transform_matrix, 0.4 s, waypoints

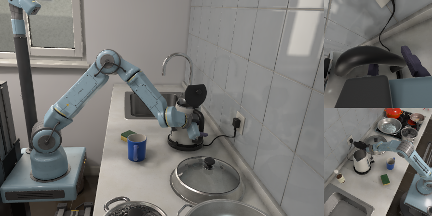R 729 17 144, 87 36 -35, 14 -84 -52, 48. Base. Camera 389 -1032 633, 14 92 -36, 99 -12 5
matrix: 0.480 0.137 0.866 0.729 -0.406 -0.841 0.358 0.017 0.778 -0.523 -0.349 0.144; gripper: 0.048
base: 0.000 0.000 0.000

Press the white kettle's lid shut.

matrix: 0.490 0.128 0.862 0.722 -0.413 -0.837 0.359 0.019 0.768 -0.532 -0.357 0.150; gripper: 0.062
